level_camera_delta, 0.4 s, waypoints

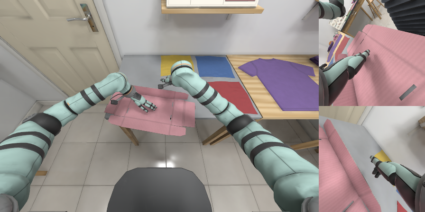R 58 434 389, 1 100 -2, -11 2 99, 0, tips 54 80 67, 19 67 89, 4 70 94. L -109 515 329, -12 98 13, -97 -14 17, 24, tips 47 -87 62, 22 -120 81, 3 -127 88. Base. Head 0 45. Camera 1281, 0 84 54, 100 0 0

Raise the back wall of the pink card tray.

R533495477497475500500t500500500i500500500m500500499 L491505516500499504486t500500501i500500501m500509509 B500500500
